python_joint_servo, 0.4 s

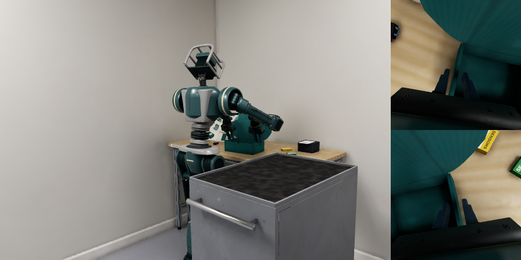R joints 52 37 -68 109 42 -85 62, 482 -136 96, 37 3 -93, 4 -100 -1, 30. L joints 73 36 -95 110 -130 77 -98, 471 120 96, 38 2 -93, 4 -100 -1, 30. Torso joints 494. Base. Camera -1516 -1424 533, 71 69 -14, 70 -72 -3
right.servo_j([0.911, 0.654, -1.195, 1.900, 0.734, -1.482, 1.077])
right.gripper.move(0.030)
left.servo_j([1.281, 0.632, -1.660, 1.913, -2.272, 1.347, -1.709])
left.gripper.move(0.030)
torso.move(0.494)
base.move(0.000, 0.000, 0.000)

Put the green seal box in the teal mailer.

right.servo_j([0.961, 0.808, -1.135, 2.135, 0.862, -1.590, 1.123])
left.servo_j([1.361, 0.778, -1.612, 2.162, -2.185, 1.460, -1.671])
